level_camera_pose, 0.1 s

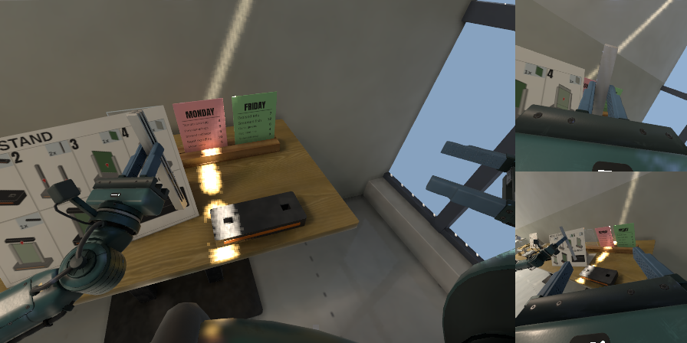R 281 220 258, -76 7 65, 65 5 76, 110. L -203 258 345, 11 -25 96, 97 -18 -16, 22. Base. Head -16 42. Camera 515, 0 67 74, 100 0 0
R570555315424507565565505576110 L449565336511475596597482484022 B500500500 E500500

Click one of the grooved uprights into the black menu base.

L460567336498472596599487498000
